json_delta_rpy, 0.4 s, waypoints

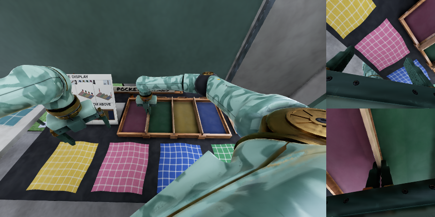R 543 -226 853, -3 2 -100, -59 -81 1, 5. L 440 52 1032, 0 0 -100, 0 -100 0, 110. Base. Head -35 48. Camera 126 -45 1385, 55 -38 -74, -58 -82 0

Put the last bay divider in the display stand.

{"right": {"position": {"x": 0.4, "y": 0.1, "z": -7.7}, "rotation": {"roll": 0.4, "pitch": 0.7, "yaw": 0.0}, "grip": 0.00}, "left": {"position": {"x": 0.0, "y": 0.0, "z": -0.3}}, "base": {"forward": 0.0, "left": -0.3, "turn_left": 0.0}}
